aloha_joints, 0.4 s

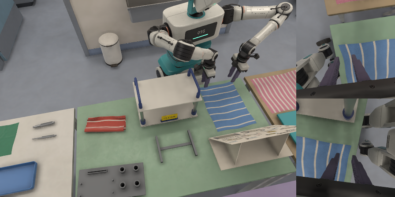R joints 112 0 -119 121 -85 53 35, 266 19 65, 1 3 -100, -98 19 0, 38. L joints 107 60 -124 136 -96 65 -27, 301 206 66, -2 -10 -99, 98 -19 0, 38. Torso joints 385. Base. Camera 962 -616 1142, -55 18 -81, 37 93 -5
[1.860, 1.043, -2.169, 2.378, -1.676, 1.132, -0.463, 0.29, 1.959, -0.004, -2.084, 2.108, -1.484, 0.920, 0.612, 0.29, 0.385, 0.000, 0.000, 0.000]

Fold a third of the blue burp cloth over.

[1.728, 1.031, -2.155, 2.326, -1.783, 1.096, -0.462, 0.29, 1.890, -0.039, -2.160, 2.072, -1.581, 0.874, 0.648, 0.29, 0.385, 0.000, 0.000, 0.000]
